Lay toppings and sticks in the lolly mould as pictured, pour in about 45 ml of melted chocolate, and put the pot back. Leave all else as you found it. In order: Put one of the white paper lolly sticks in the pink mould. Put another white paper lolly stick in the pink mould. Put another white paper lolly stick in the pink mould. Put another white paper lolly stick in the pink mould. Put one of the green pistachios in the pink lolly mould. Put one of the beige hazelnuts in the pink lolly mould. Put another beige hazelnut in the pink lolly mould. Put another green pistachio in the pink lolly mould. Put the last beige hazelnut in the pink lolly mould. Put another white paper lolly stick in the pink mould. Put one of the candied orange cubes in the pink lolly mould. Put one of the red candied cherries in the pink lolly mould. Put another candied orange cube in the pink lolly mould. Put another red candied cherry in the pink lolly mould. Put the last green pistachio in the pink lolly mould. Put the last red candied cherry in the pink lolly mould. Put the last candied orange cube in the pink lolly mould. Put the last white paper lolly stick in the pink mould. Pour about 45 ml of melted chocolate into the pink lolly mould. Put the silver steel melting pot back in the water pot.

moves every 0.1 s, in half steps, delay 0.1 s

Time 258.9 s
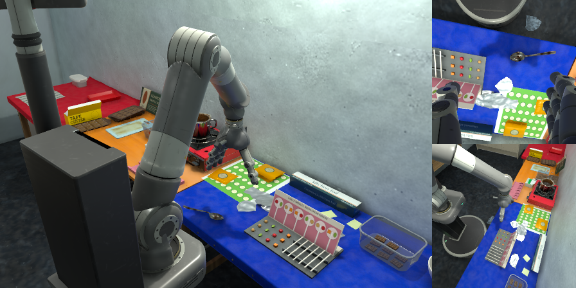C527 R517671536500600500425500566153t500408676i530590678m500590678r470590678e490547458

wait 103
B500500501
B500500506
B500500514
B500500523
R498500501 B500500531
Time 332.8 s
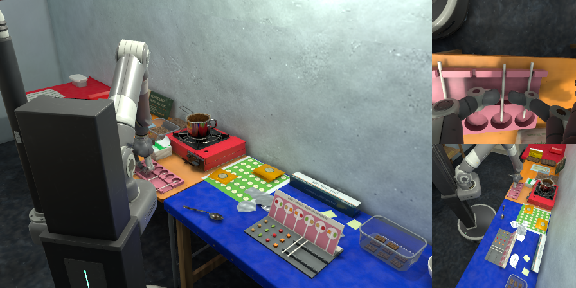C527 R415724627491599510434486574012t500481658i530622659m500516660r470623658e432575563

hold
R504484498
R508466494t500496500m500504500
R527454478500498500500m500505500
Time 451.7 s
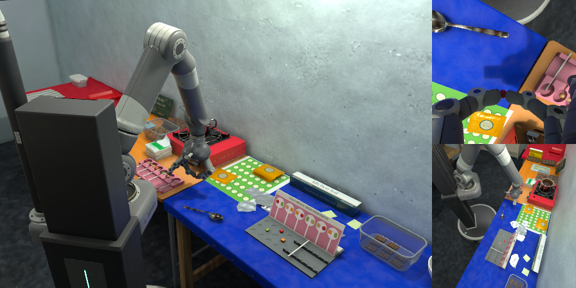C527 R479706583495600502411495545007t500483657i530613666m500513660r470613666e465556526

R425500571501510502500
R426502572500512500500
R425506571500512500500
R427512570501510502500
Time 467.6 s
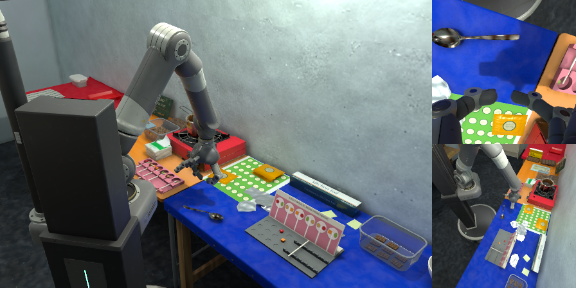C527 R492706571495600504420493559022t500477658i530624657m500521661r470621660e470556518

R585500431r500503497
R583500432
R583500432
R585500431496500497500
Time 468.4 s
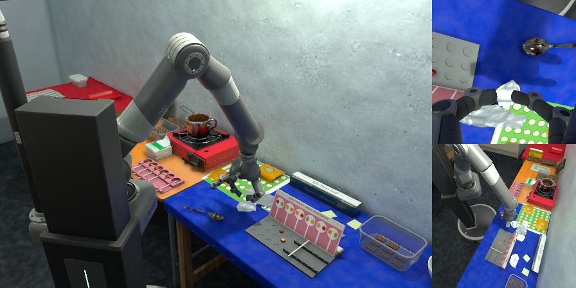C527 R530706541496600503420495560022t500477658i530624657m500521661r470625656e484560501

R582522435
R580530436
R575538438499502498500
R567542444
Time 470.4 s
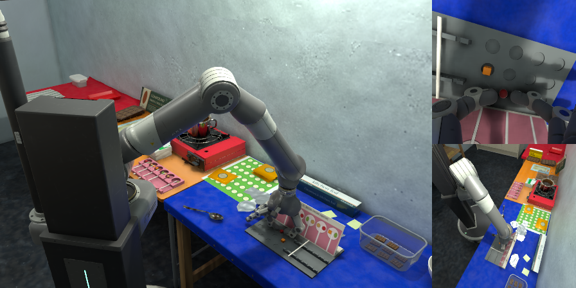C527 R561725516497600502420497561018t500478658i530624657m500519661r470625656e504580490

Rt500504500m500494500
Rt500503500m500494500
Rt500503500m500494500
Rt500500499i500500501m500498498r500498501
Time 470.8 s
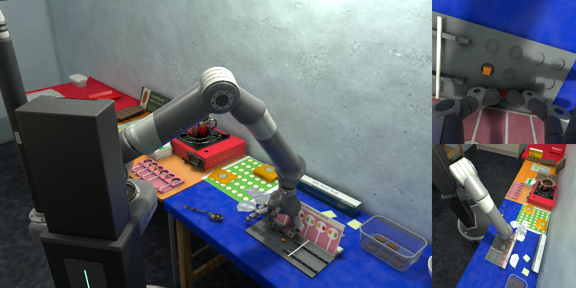C527 R561724516497600502420497561008t500482659i530624657m500514661r470625656e504580490

Ri500496504m500498497r500494505
Rt500500498i500494505r500494505
Rt500503499i500493506m500497499
Rr500495504
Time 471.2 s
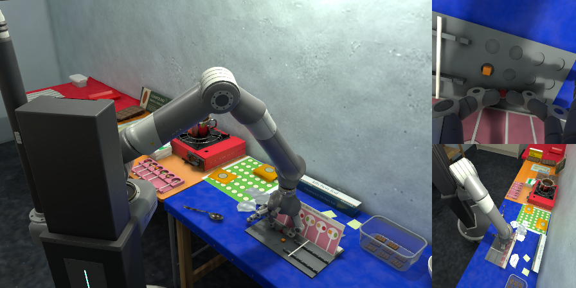C527 R561724516497600502420497561008t500481658i530620661m500513659r470620661e504580490

R500494500i500495503r500495504
R500484500t500502499i500497502r500495504
R500476500i500497502
R500470500
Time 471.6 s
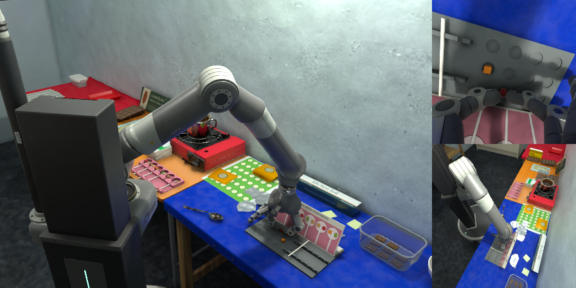C527 R561722516497600502420497561007t500483658i530614665m500513660r470614665e503579490

R500472500
R497478499
R499488498
R500496500
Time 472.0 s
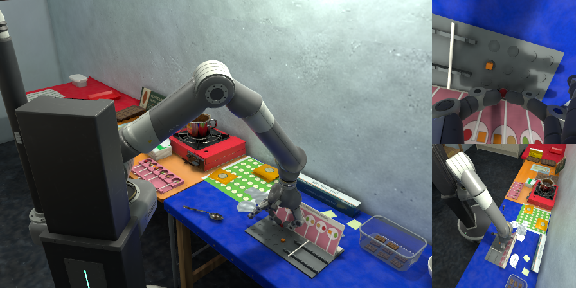C527 R561717516498600502420497560007t500483658i530613666m500513660r470613666e500575489

hold
hold
R486492509
R471482523
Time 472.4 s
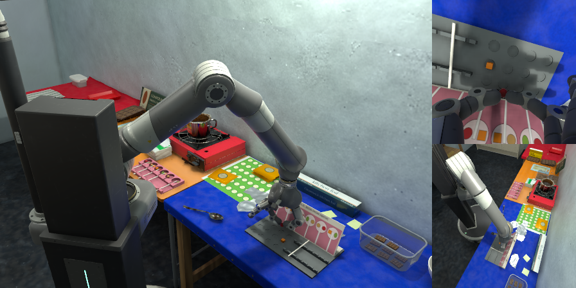C527 R560716516497600502421497561007t500483658i530613666m500513660r470613666e500575489

R453472540
R439466553
R429466560
R423470563
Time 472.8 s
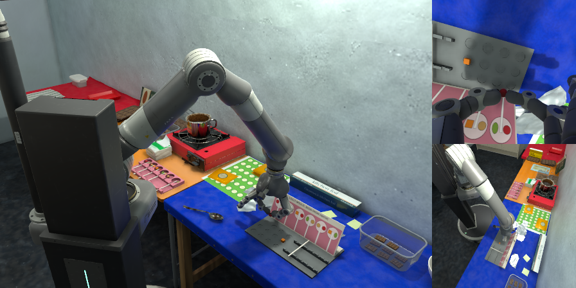C527 R549710526498600502421497561007t500483658i530613666m500513660r470613666e494568493

R422478565501498502500
R421484566
R421492566
R421496566501500502500
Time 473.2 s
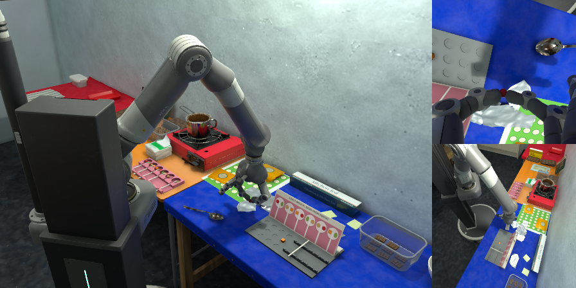C527 R532706541498600503420497560007t500483658i530613666m500513660r470613666e484560500

R421500566502500504500
R421500566
R419500567
R419498567
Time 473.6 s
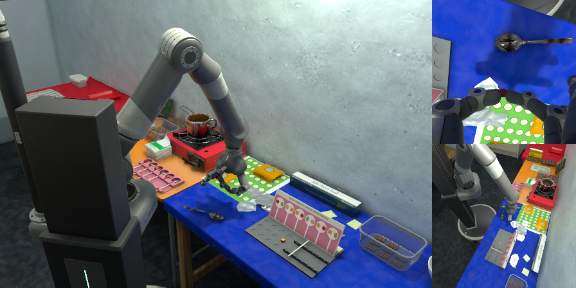C527 R514706555496600503420495560007t500483658i530613666m500513660r470613666e478557508

R421498566501498502500
R421500566
R421500566
R419500567501500502500
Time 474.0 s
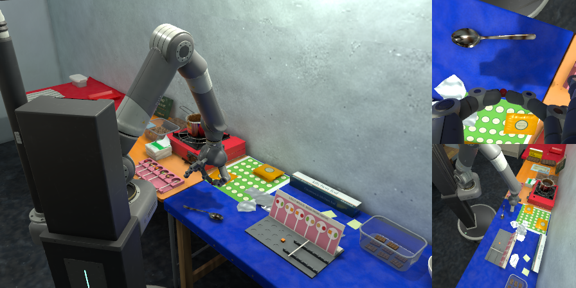C527 R496705570496600503420495560007t500483658i530613666m500513660r470613666e471556517

R421500566
R421502566
R421506566501498502500
R421512566
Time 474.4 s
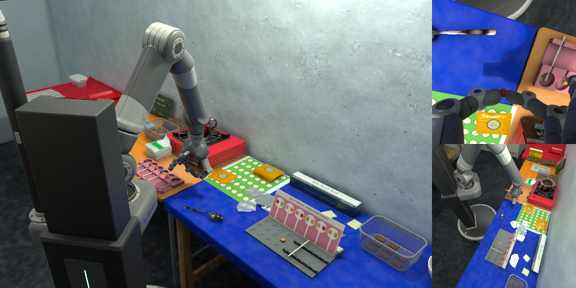C527 R478706585495600503420494560007t500483658i530613666m500513660r470613666e465556526

R422518565
R422524565503500501500
R426530559e470524558
R434532553
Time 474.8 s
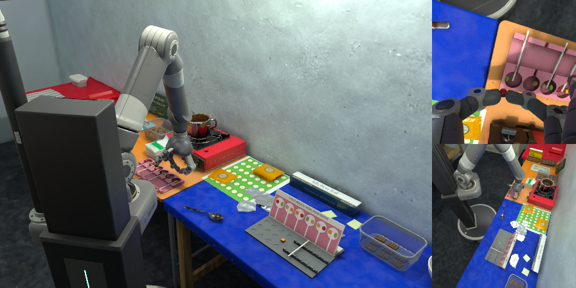C527 R460710600495600503420494559007t500483658i530613666m500513660r470613666e459560538

R451526541
R468518526
R485508511
hold
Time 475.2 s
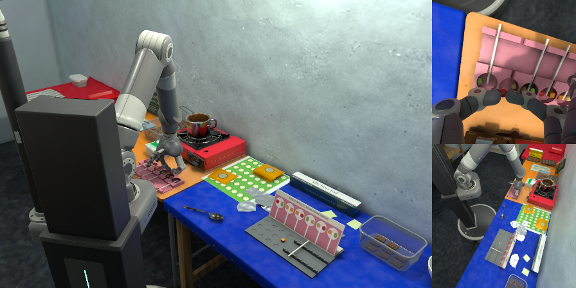C527 R451716608495600504420493559007t500483658i530613666m500513660r470613666e454565548

R500498500
hold
hold
hold
R502514499
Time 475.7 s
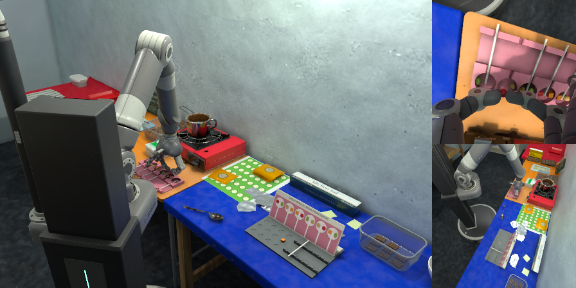C527 R450716608494600504420493559007t500483658i530613666m500513660r470613666e453565548

R503526501
R501528502
R500522500
R500512500
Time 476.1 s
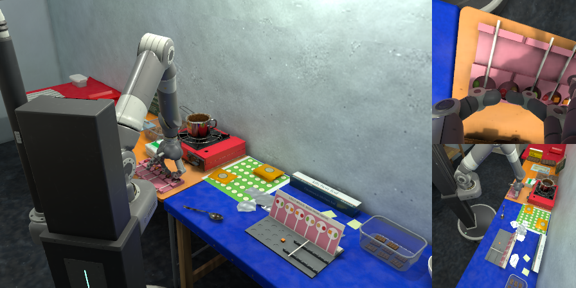C527 R451721608494600504420493559007t500483658i530613666m500513660r470613666e454568551

R500504500t500501500
Rm500499500
Rt500499500m500501500
Rt500498500m500503500
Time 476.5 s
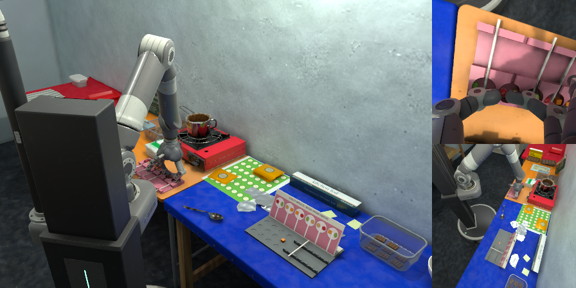C527 R451722608494600504420493559007t500483658i530613666m500513661r470613666e455569552

Rt500496500m500504500
Rt500495500i500504497m500507500r500504497
Rt500497500i500508494m500505500r500507494
Ri500509493r500509493
